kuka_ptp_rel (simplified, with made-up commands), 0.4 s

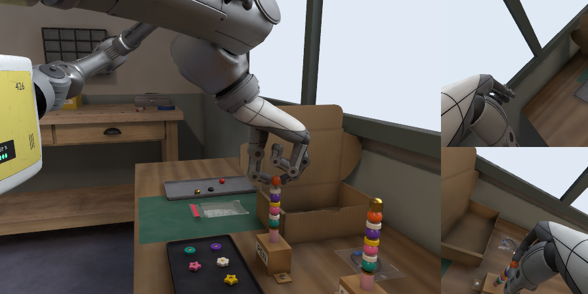R joints 97 70 -88 100 -100 56 -120, 656 -193 149, 0 12 -99, 100 0 0, 3, tips 18 37 122, 18 65 124, 7 49 67, -11 47 60. L joints 61 100 -26 115 94 -83 38, 548 460 338, 0 0 -100, -100 0 0, 104, tips 9 10 133, 25 -112 135, 6 -113 135, -11 -113 131. Torso joints 579. Camera 559 -678 323, 2 97 -23, 100 -2 0

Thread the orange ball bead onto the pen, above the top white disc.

R: PTP_REL {A1 -0.20, A2 -0.03, A3 -0.05, A4 0.05, A5 -0.23, A6 -0.17, A7 0.12}
R: GRIP(5.9)
R: SET_thumb({thumb_x -0.1, thumb_y -3.4, thumb_z 1.4})
R: SET_index({index_x -0.2, index_y 4.7, index_z 0.5})
